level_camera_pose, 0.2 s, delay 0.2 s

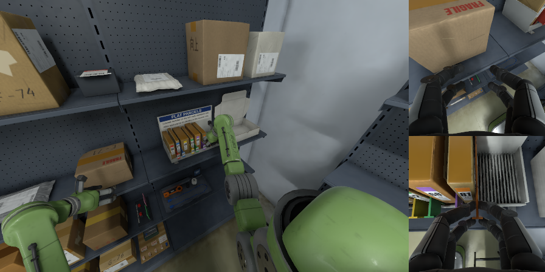R 33 537 688, -24 85 47, 87 -3 49, 0, tips 18 -6 145, 18 8 146, -18 10 147, -18 -10 147. L -418 528 336, 0 67 74, 100 0 0, 45, tips 18 31 146, 18 -30 147, -18 -31 146, -18 31 146. Base. Head -29 35. Camera 1652, 0 58 82, 100 0 0
R508634422476585547587497549000t500500500i500500500m500500500r500500500 L395632334500567574600500500045t500500500i500500500m500500500r500500500 B500500500 E500500

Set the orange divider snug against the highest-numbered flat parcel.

R508637422477586545587497549000t500522487i500467478m500463476r500537475 Lm500501500
